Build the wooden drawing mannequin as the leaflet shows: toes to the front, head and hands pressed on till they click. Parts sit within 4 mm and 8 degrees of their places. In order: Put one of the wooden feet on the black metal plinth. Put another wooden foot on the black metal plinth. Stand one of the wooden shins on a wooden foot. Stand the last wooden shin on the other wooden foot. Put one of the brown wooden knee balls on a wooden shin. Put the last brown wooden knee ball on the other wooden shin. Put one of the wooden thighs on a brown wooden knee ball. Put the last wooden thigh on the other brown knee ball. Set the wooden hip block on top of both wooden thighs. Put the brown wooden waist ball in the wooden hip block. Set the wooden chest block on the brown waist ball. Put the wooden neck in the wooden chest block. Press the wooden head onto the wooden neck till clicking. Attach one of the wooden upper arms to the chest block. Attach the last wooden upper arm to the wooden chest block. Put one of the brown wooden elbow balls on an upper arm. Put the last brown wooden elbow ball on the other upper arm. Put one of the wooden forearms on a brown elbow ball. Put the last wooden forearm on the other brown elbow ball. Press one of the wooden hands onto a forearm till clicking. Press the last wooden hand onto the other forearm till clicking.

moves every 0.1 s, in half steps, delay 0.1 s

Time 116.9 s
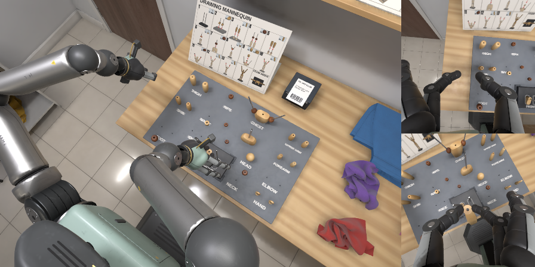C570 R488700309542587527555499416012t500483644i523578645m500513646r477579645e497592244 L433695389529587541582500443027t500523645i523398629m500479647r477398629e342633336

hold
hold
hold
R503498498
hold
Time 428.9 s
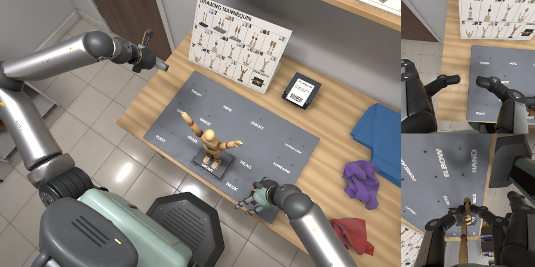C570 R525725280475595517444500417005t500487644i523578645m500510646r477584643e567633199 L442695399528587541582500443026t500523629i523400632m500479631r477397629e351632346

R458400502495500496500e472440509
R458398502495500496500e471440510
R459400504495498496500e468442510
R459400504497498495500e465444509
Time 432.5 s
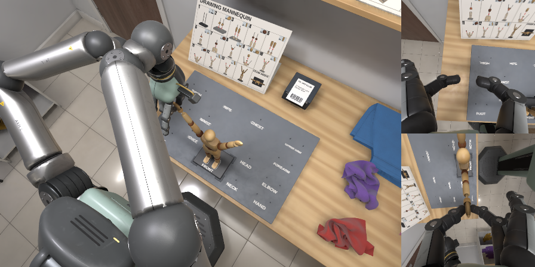C570 R469650330502600493443495418004t500488644i523578645m500510646r477584643e478590250 L442695399529587541582500443026t500523629i523400632m500479631r477397629e352632346

R505508494
R504510492
R503510493
R504508495
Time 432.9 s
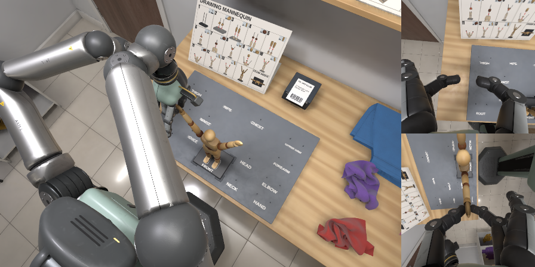C570 R470652329502600493444495418004t500488644i523578645m500510646r477584643e480589250 L442695399529587541582500443026t500523629i523400632m500479631r477397629e352632346

R504506495
R501498497
R501498497
hold
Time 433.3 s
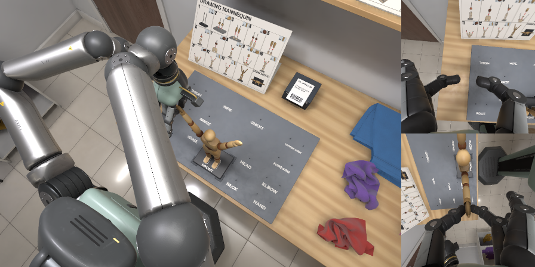C570 R470653329502600493444495418004t500488644i523578645m500510646r477584643e480589250 L442695399529587541582500443026t500523629i523400632m500479631r477397629e352632346

hold
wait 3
R503500498
R504500499
hold
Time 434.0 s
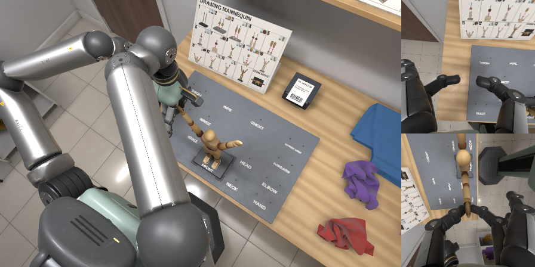C570 R470653330502600493443495418004t500488644i523578645m500510646r477584643e480589250 L442695399529587541582500443026t500523629i523400632m500479631r477397629e352632346

R502500499
hold
hold
hold
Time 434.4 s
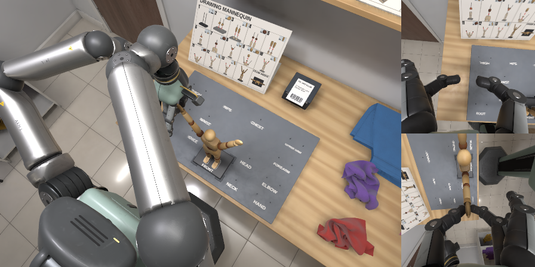C570 R471653330502600493443495418004t500488644i523578645m500510646r477584643e480590251 L442695399529587541582500443026t500523629i523400632m500479631r477397629e352632346

Rt500505498m500491496r500503499
Rt500499500m500499500r500501500
Rm500501500
Rr500498501
Rt500499500m500501500r500499500
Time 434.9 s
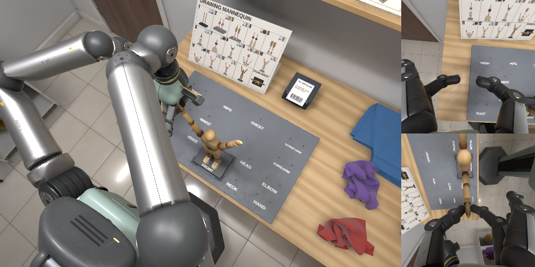C570 R471653330502600493443495418008t500486644i523578645m500512646r477585643e480590251 L442695399529587541582500443026t500523629i523400632m500479631r477397629e352632346

Ri500502499m500501500r500499500
Rt500494500i500506497m500506500r500505497
Rt500490501i500514492m500511500r500512492
Ri500514492m500509500r500513491
Rt500494500i500513491r500512492
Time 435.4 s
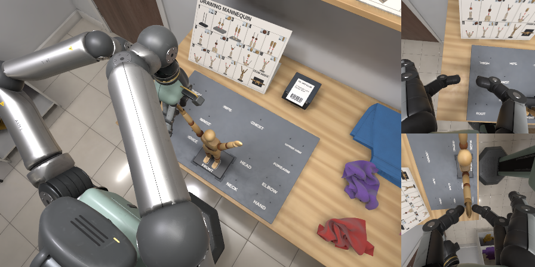C570 R471653330502600493443495418021t500480644i523586641m500519646r477590639e480590251 L442695399529587541582500443026t500523629i523400632m500479631r477397629e352632346

Rt500497500i500512492r500509493
Ri500510493r500506495
Rr500503497
Rr500504497
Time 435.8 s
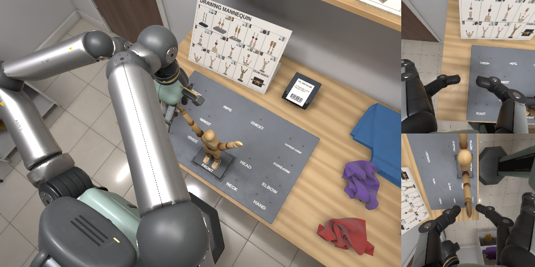C570 R471653330502600493443495418028t500476645i523601631m500522646r477599632e480590251 L442695399529587541582500443026t500523629i523400632m500479631r477397629e352632346

Ri500501499
Ri500502498
R502492496
R505484494
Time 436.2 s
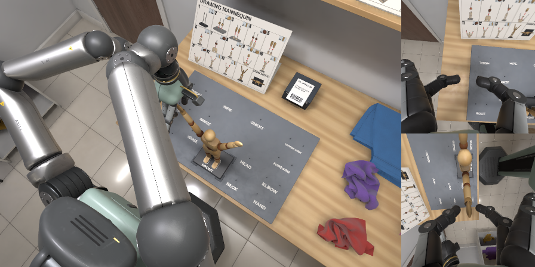C570 R471653330502600493443495418028t500476645i523601631m500522646r477602629e480590251 L442695399529587541582500443026t500523629i523400632m500479631r477397629e352632346

R513470491i500503497
R524456489501502502500
R545458484502506503500
R569474477505512504500
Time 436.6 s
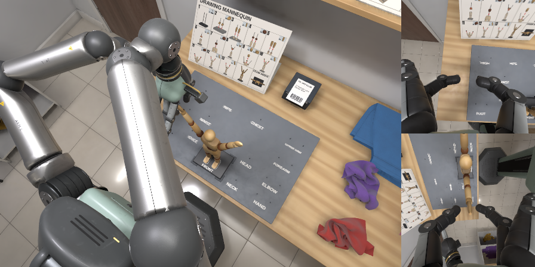C570 R474645329501600493442495418028t500476645i523601631m500522646r477603629e479588247 L442695399529587541582500443026t500523629i523400632m500479631r477397629e352632346

R592490471506518505500
R602498468506520505500
R604500467506520505500
R601500467508520504500
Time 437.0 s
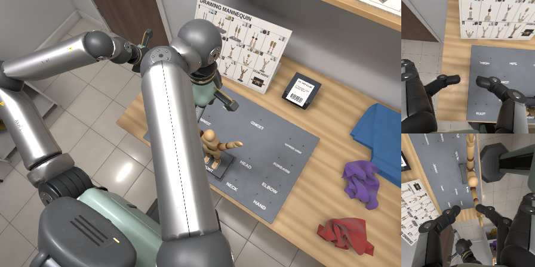C570 R494643323496600498433496426028t500476645i523601631m500522646r477603629e494585239 L442695399529587541582500443026t500523629i523400632m500479631r477397629e352632346

R598500466508520504500
R599500468507518503500e560506485
R602500468507516503500e556510490
R602500468505516504500e549508483
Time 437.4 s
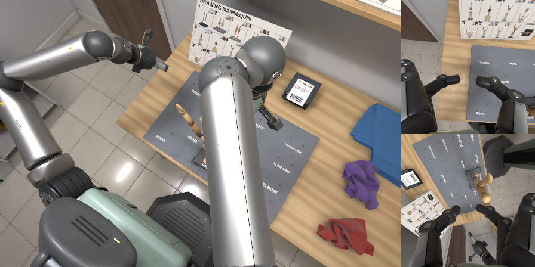C570 R514644318493600504424497435028t500476645i523601631m500522646r477603629e506585234 L442695399529587541582500443026t500523629i523400632m500479631r477397629e351632346

R601504467505516504500e544508479
R600510465506516501500e551514482
R597524467506516501500e564524483
R593538470507516503500
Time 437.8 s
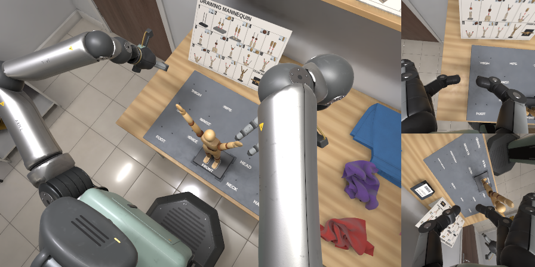C570 R538645311491599510416497446028t500476645i523601631m500522646r477603629e521588228 L442695399529587541582500443026t500523629i523400632m500479631r477397629e351632346

R586556473506514501500
R575568475506514501500e585546468
R566576476506514501500e587554467
R563580478506514501500e580558469
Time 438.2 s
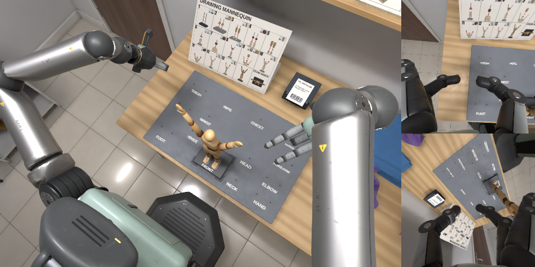C570 R556659306490598515411498455029t500476645i523601631m500522646r477603629e539597220 L442695399529587541582500443026t500523629i523400632m500479631r477397629e351632346

R561582480507512500500e573560472
R561582480507512500500e566562472
R560582478506512501500e561566475
R558582479506514501500e553564478
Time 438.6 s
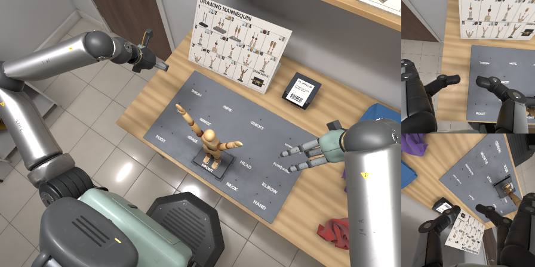C570 R570677302491597520407499464029t500476645i523601631m500522646r477603629e554611213 L442695399529587541582500443026t500523629i523400632m500479631r477397629e351632346

R555576481504512499500e544560479
R549564483504510499500e537556484
R537548487504508499500
R522532490
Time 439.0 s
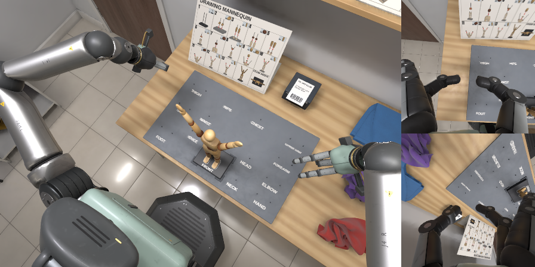C570 R581693299492597524404499472029t500476645i523601631m500522646r477603629e562623209 L442695399529587541582500443026t500523629i523400632m500479631r477397629e351632346

R510516493502502499500
hold
hold
hold
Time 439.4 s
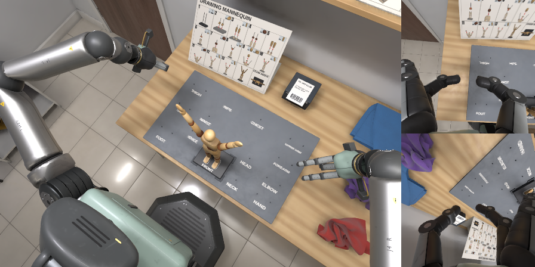C570 R584696298493596525404500473029t500476645i523601631m500522646r477603629e563624208 L442695399529587541582500443026t500523629i523400632m500479631r477397629e351632346

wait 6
R499500498
hold
hold
hold
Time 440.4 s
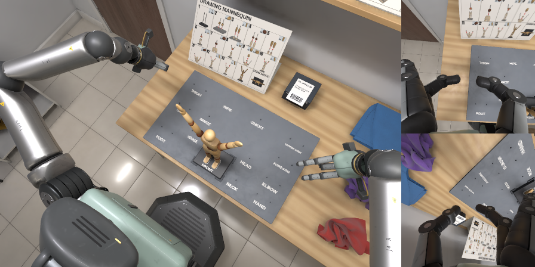C570 R584696298493596525404500473029t500476645i523601631m500522646r477603629e563624208 L442695399528587541582500443026t500523629i523400632m500479631r477397629e351632346

hold
hold
hold
hold
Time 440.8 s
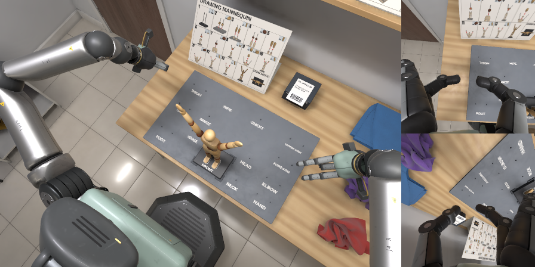C570 R584696298493596525404500473029t500476645i523601631m500522646r477603629e563624208 L442695399528587541582500443026t500523629i523400632m500479631r477397629e351632346

done
